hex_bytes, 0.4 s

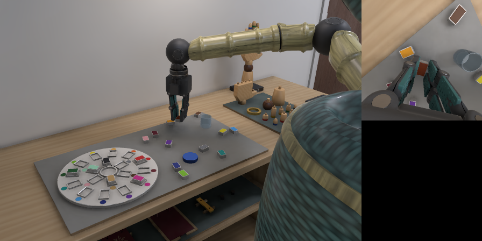R -7 513 1096, 0 100 0, 94 0 -34, 20. Camera 578, 0 44 90, 100 0 0

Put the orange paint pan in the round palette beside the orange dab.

3956A3794814801867DC5
